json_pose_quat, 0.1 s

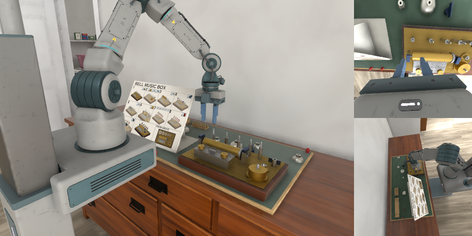R 462 -134 180, 0 0 -100, 11 -99 0, 38. Base. Camera -273 -589 462, 72 62 -31, 65 -76 0
{"arm": {"position": [0.462, -0.134, 0.180], "rotation": [0.001, 0.998, 0.057, 0.002], "gripper": 0.038}, "base": [0.000, 0.000, 0.000]}

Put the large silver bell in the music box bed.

{"arm": {"position": [0.510, -0.115, 0.202], "rotation": [0.001, 0.992, 0.124, 0.002]}}
